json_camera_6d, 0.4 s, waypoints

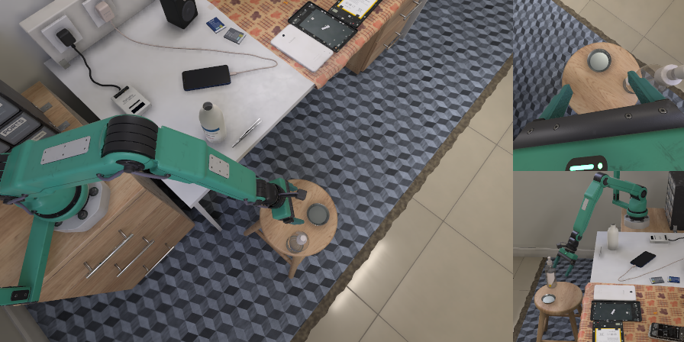R 125 107 869, 58 27 77, 13 90 -41, 98. Camera 1477, -1 -34 -94
{"arm": {"position": [0.125, 0.107, 0.869], "rotation": [0.805, -0.335, -0.490, 0.128, 0.904, -0.408], "gripper": 0.098}}

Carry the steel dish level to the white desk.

{"arm": {"position": [0.207, 0.146, 0.979], "rotation": [0.794, -0.337, -0.505, 0.125, 0.904, -0.408], "gripper": 0.098}}
